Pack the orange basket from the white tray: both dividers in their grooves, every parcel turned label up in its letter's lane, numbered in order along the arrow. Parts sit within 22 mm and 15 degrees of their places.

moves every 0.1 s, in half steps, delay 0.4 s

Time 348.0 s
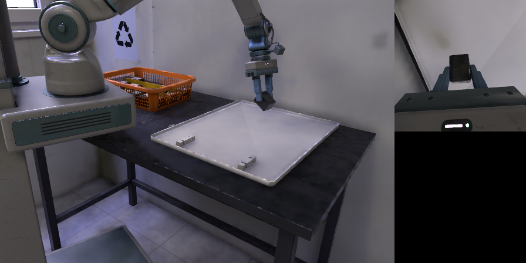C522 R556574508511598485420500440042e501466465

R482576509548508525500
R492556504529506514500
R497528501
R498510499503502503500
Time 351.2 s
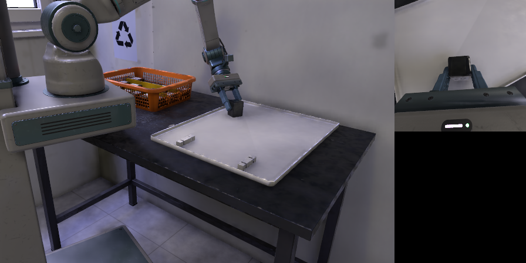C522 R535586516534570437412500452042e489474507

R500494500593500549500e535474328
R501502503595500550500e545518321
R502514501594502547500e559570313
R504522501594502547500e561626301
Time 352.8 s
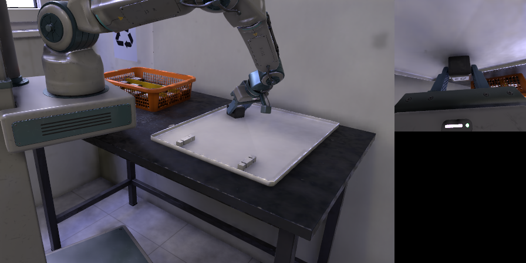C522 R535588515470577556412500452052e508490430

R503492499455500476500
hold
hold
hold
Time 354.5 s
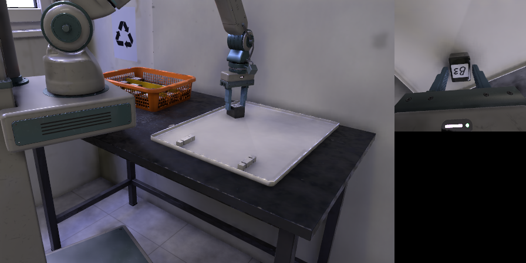C522 R535586516500600499412500453041e494460478

R492402504501502498500
R476382513500508500500
R452392530500516500500
R420424548499528502500
R395460563499536502500
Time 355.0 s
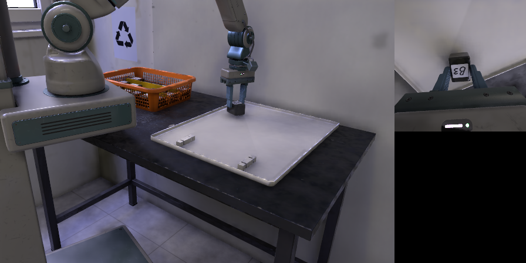C522 R535581516500600499412500453042e493457476

R385484570500540500500
R385496570500540500500
R383500569500542500500
R382502571499542502500
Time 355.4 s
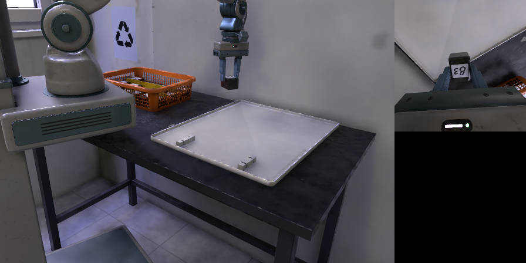C522 R526561521501600500407500463042e479443476

R382502571500542500500
R382500571502542501500
R382498571502542501500
R385500570500542500500
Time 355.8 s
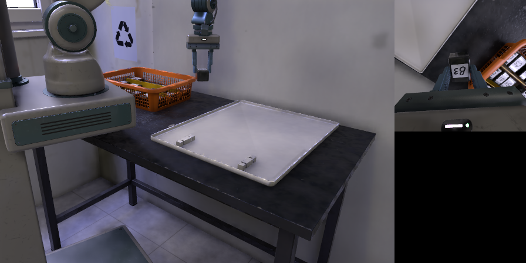C522 R502559535501600499400501491042e466438485

R384500572500542500500
R385508570500540500500
R385520568502540501500
R404542556502534501500
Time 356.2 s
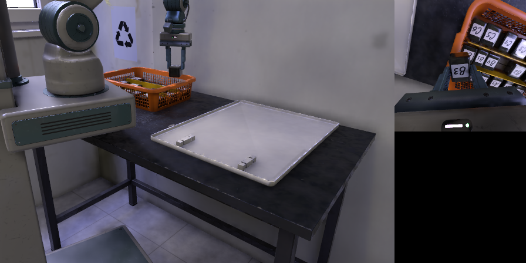C522 R478559550501600500402501520042e454436495

R438564538502522501500
R473564516499510502500
R492536504499504502500
R500508500
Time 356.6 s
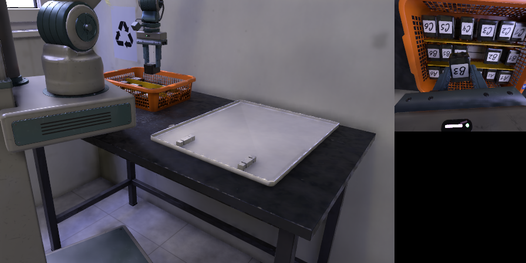C522 R454561564501600499412501547042e443438506

hold
hold
hold
hold
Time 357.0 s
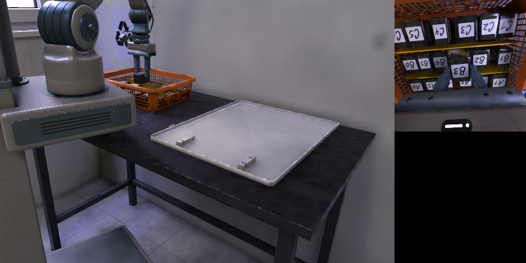C522 R445572569500600499417501556042e440444515

R503498499
hold
hold
hold
R501526503
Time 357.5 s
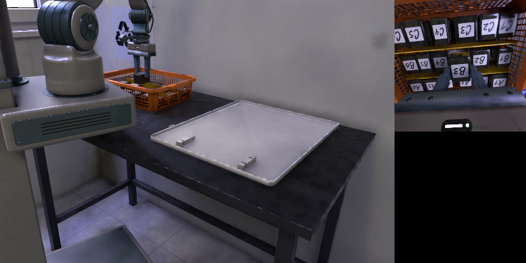C522 R445572569500600499418501557042e440444515

R503550503503500499500
R501554503
R497538503
R487518508
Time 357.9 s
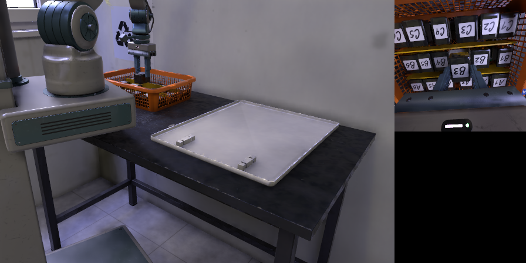C522 R446571569500600499417501556042e440444515

R477506517
R472500520
R478500516
R501500498
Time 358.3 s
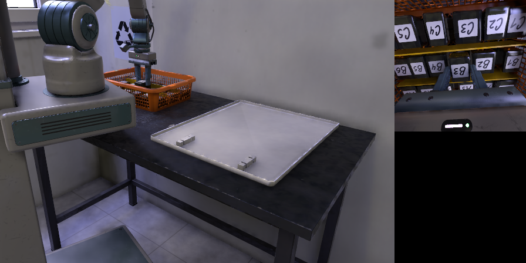C522 R446581570501600500417500556042e440449521

R520502484
R522516484
R511530493
R500526500
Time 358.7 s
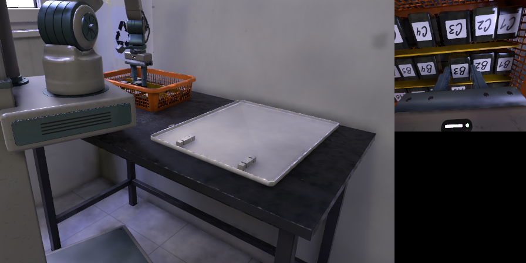C522 R441582573501600500417501556042e437451523

hold
R501500498
hold
R500500500500500500510
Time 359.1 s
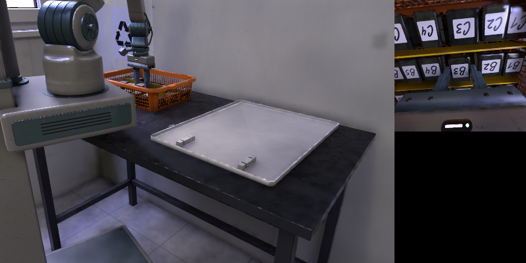C522 R444585571501600501417500557042e440452524

R500500500500500500503
R500494500
R500462500
R503424499
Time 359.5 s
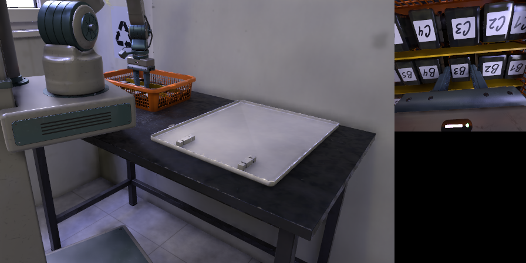C522 R444586571501600501417500556042e440453525

R509394493
R519386481
R538396464
R557412446
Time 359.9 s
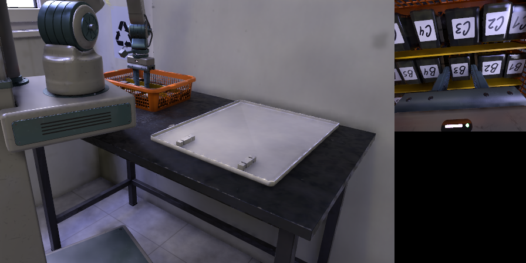C522 R444584571501600500417500556045e439451523

R576436429
R585454421497500501500
R588464418
R588466418
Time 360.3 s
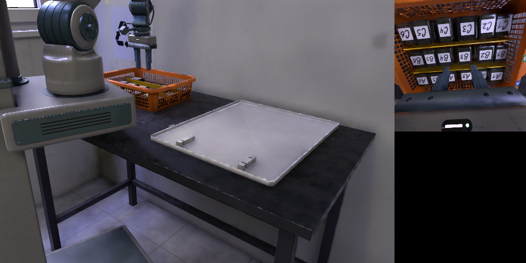C522 R448562567501600501417500556045e439439508

R587466416
R586468418
R576472427
R563476441
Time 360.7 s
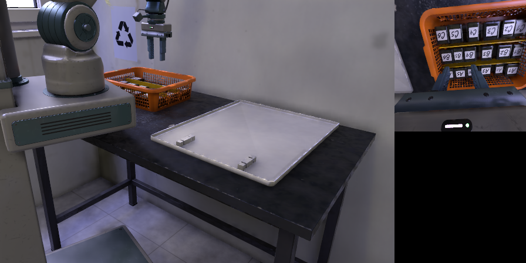C522 R464551552500600500417500556045e443431493

R537486466
hold
R500500500
hold
